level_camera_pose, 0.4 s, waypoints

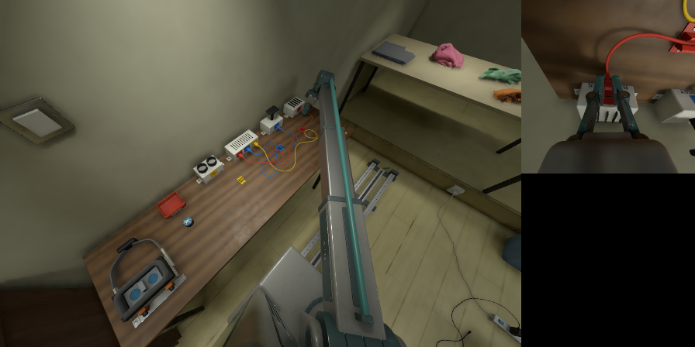R 282 721 909, -20 97 14, -58 0 -81, 12. Base. Camera 768, 0 85 53, 100 0 0
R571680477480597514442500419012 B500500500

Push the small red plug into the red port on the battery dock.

R569680477482597517430500429000
